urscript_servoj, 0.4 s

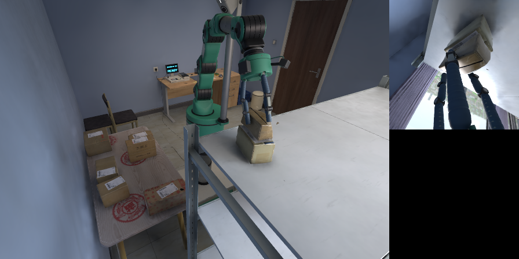R joints -68 27 1 61 3 58 84, 375 901 879, 16 52 -84, -25 -80 -55, 70. Torso joints 278. Camera 843 1281 1190, -42 -73 -53, -87 50 0
servoj([-1.1913, 0.4714, 0.0210, 1.0598, 0.0550, 1.0125, 1.4739])
rq_move(116)
set_torso([0.278])

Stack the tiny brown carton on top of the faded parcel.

servoj([-1.1915, 0.4658, 0.0323, 1.0783, 0.0556, 0.9898, 1.4727])
rq_move(118)
